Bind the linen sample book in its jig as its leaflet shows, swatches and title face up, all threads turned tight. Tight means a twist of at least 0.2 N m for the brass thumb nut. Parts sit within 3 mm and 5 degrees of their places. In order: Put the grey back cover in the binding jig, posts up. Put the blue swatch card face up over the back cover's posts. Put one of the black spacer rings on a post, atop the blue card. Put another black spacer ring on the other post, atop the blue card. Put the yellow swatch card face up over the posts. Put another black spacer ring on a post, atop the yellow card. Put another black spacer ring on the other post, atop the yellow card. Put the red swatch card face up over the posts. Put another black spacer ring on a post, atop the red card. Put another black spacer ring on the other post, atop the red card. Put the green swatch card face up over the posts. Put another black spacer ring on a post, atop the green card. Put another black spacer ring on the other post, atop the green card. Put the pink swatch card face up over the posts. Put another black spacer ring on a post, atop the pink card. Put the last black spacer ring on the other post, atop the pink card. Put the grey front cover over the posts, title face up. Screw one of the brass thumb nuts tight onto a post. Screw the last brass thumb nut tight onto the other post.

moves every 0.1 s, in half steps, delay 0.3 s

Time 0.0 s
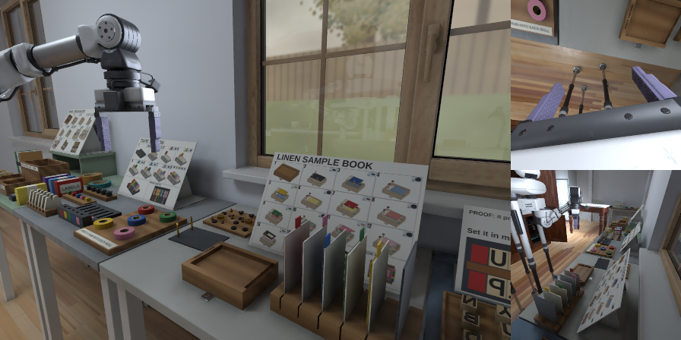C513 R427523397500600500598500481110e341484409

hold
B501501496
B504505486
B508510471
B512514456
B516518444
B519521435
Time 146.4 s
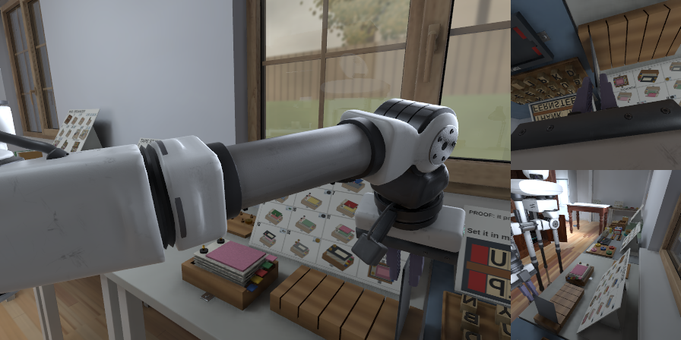C513 R550563339525591533421499561013e451519285

hold
hold
hold
hold
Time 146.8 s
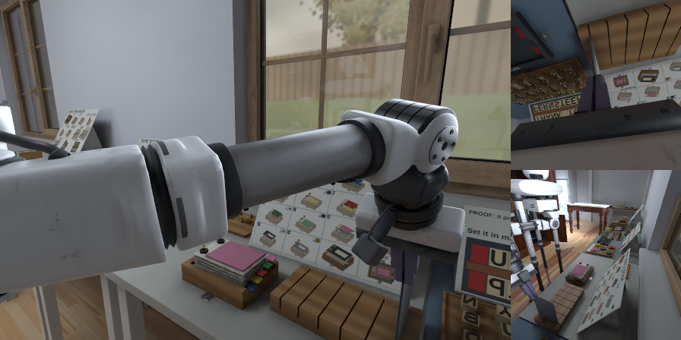C513 R550563339525591533421499561002e452519285

R498482501
R500462500
R500448500
R497452503501500502500
R487460509505500509500
R473470518513500518500
R460484524518498524500
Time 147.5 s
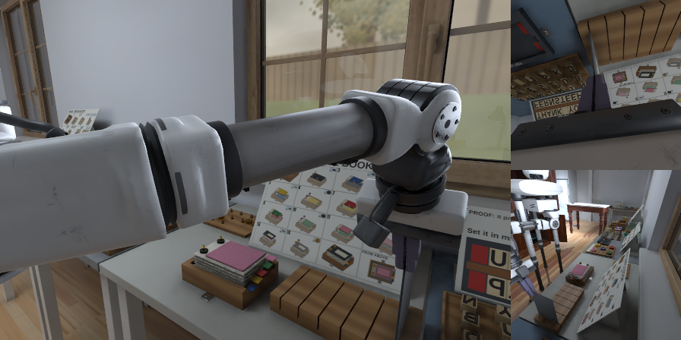C513 R550554339525591533421499561002e452515286

R452494528522498529500
R448502529525498532500
R447506530525500532500
R445508531525500532500
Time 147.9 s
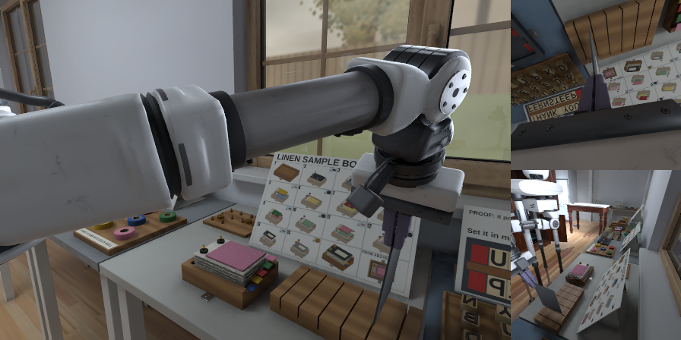C513 R544550343513590542422483560002e453515287

R446510533525498532500
R446512533525498532500
R445516534523498533500
R442518534523498533500
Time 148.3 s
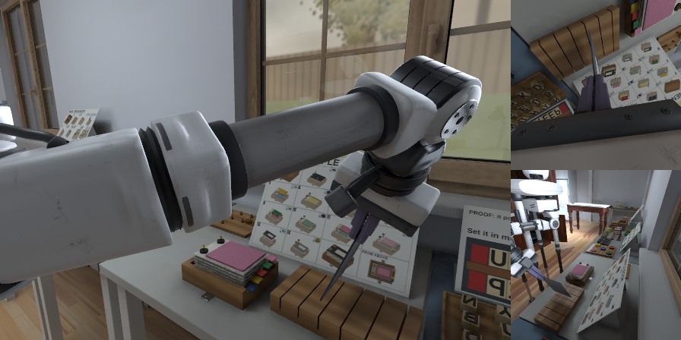C513 R533551349493582557429456555002e452521286

R439520536525498532500
R439522536523500530500
R438524538523500530500
R436526539525498532500
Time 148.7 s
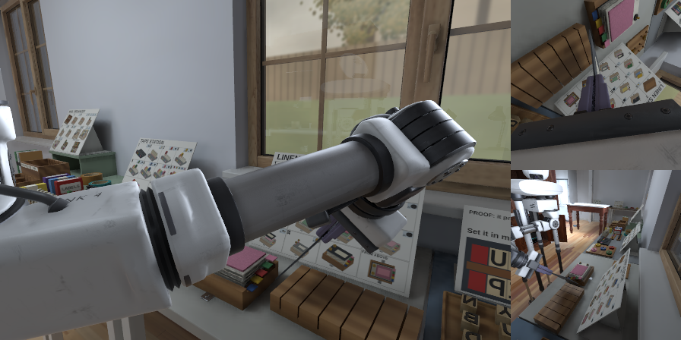C513 R520555357473566571443430543002e451531285

R436528542525498532500
R433530542525498532500
R430532544525498532500
R428532546525498532500
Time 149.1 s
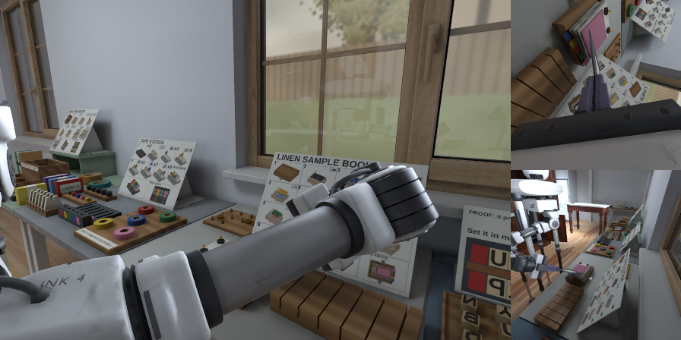C513 R508560364462548579458415531002e446544283

R428534546523500530500
R439540539519500526500
R452546530514500520500
R473546518508498512500
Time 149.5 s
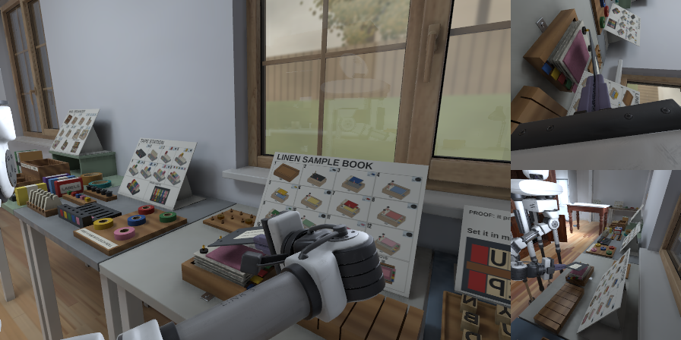C513 R493566373453524585478404516002e438560283

R491542505
R500526500
hold
R500504500
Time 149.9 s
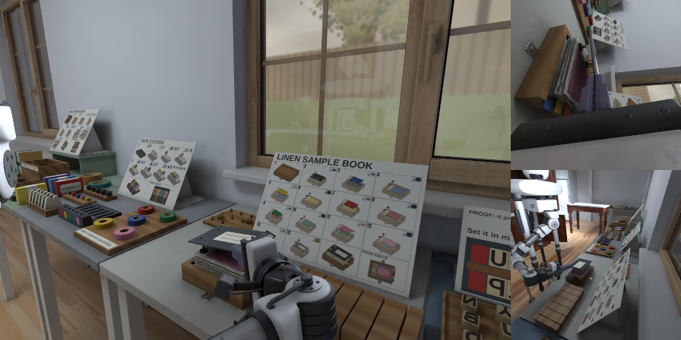C513 R485575379450511586490401507002e434569285

hold
hold
R505500496
R510500494
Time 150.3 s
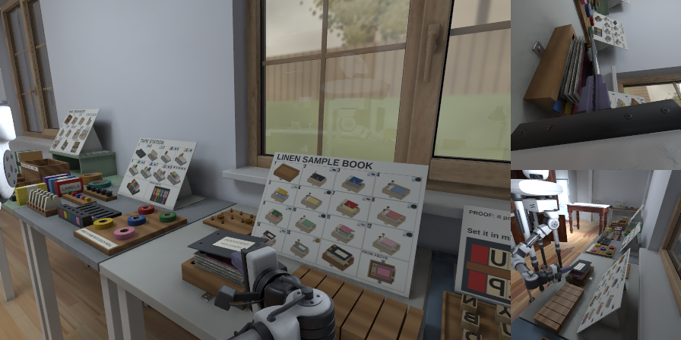C513 R485577379450510586491401507002e434570286

R512502492
R510504494
hold
R502504499
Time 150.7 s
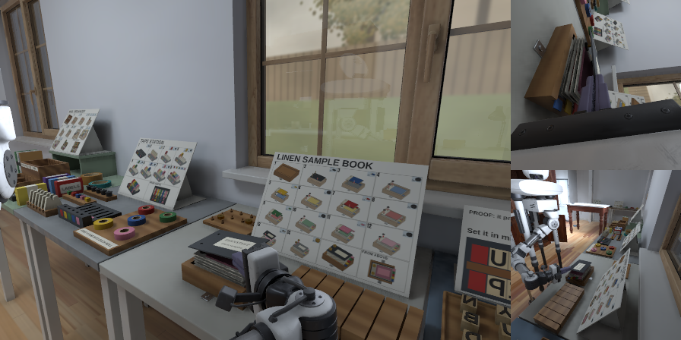C513 R486577378450511586491401507002e434569286

R500508500
R498512501
R498510501
hold
